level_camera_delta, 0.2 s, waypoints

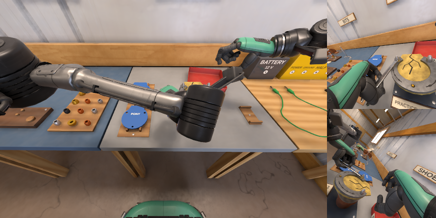R 207 188 373, -51 84 18, -79 -54 28, 16, tips 17 25 106, 17 69 108, 6 43 75, -10 41 66, -21 39 59. L 38 270 260, 19 91 36, 59 18 -79, 0, tips 16 -42 106, 20 -50 108, 7 -45 63, -10 -43 56, -22 -42 51. Base. Head 0 34. Camera 371, 0 73 68, 100 0 0

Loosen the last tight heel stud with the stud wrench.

R500500500500500500500t500500500i499499500m500501500r500500500l500500500 L510498497500489500500t504484490i503515488m500500500r500500500l500500500 B500500500
